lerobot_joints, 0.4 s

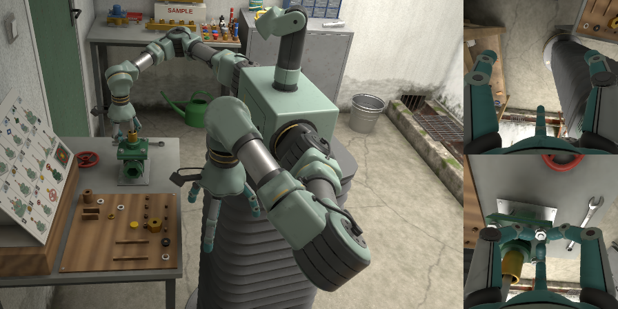R joints 94 71 -109 108 -120 90 -49, 424 -417 119, 0 0 -100, -51 -86 0, 22, tips 0 -19 132, 16 9 132, -17 10 133. L joints 120 68 -81 137 -105 134 -36, 278 298 366, 0 0 -100, 50 -87 0, 142, tips 0 82 147, 71 -41 147, -71 -41 147. Torso joints 409. Base. Camera 487 890 967, -29 -77 -57, -95 29 9
{"right_j1.pos": 94.3, "right_j2.pos": 71.0, "right_j3.pos": -108.5, "right_j4.pos": 107.6, "right_j5.pos": -120.1, "right_j6.pos": 90.2, "right_j7.pos": -48.9, "right_grip.pos": 15, "right_thumb_x.pos": 0.0, "right_thumb_y.pos": -18.6, "right_thumb_z.pos": 132.1, "right_index_x.pos": 16.4, "right_index_y.pos": 9.3, "right_index_z.pos": 132.3, "right_middle_x.pos": -16.6, "right_middle_y.pos": 9.8, "right_middle_z.pos": 132.9, "left_j1.pos": 119.8, "left_j2.pos": 68.1, "left_j3.pos": -80.9, "left_j4.pos": 136.6, "left_j5.pos": -104.5, "left_j6.pos": 134.2, "left_j7.pos": -35.6, "left_grip.pos": 100, "left_thumb_x.pos": 0.0, "left_thumb_y.pos": 82.0, "left_thumb_z.pos": 146.6, "left_index_x.pos": 71.1, "left_index_y.pos": -41.0, "left_index_z.pos": 146.5, "left_middle_x.pos": -71.1, "left_middle_y.pos": -41.0, "left_middle_z.pos": 146.5, "t1.pos": 408.7, "forward.pos": 0.0, "left.pos": 0.0, "turn_left.pos": 0.0}

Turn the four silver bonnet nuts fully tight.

{"right_j1.pos": 93.5, "right_j2.pos": 70.8, "right_j3.pos": -109.0, "right_j4.pos": 107.2, "right_j5.pos": -120.0, "right_j6.pos": 88.7, "right_j7.pos": -53.4, "right_grip.pos": 15, "right_thumb_x.pos": 0.0, "right_thumb_y.pos": -18.8, "right_thumb_z.pos": 132.1, "right_index_x.pos": 16.5, "right_index_y.pos": 9.5, "right_index_z.pos": 132.2, "right_middle_x.pos": -15.9, "right_middle_y.pos": 10.0, "right_middle_z.pos": 132.8, "left_j1.pos": 119.8, "left_j2.pos": 68.1, "left_j3.pos": -80.9, "left_j4.pos": 136.6, "left_j5.pos": -104.5, "left_j6.pos": 134.2, "left_j7.pos": -35.6, "left_grip.pos": 100, "left_thumb_x.pos": 0.0, "left_thumb_y.pos": 82.0, "left_thumb_z.pos": 146.6, "left_index_x.pos": 71.1, "left_index_y.pos": -41.0, "left_index_z.pos": 146.5, "left_middle_x.pos": -71.1, "left_middle_y.pos": -41.0, "left_middle_z.pos": 146.5, "t1.pos": 408.7, "forward.pos": -0.2, "left.pos": 0.2, "turn_left.pos": 0.0}
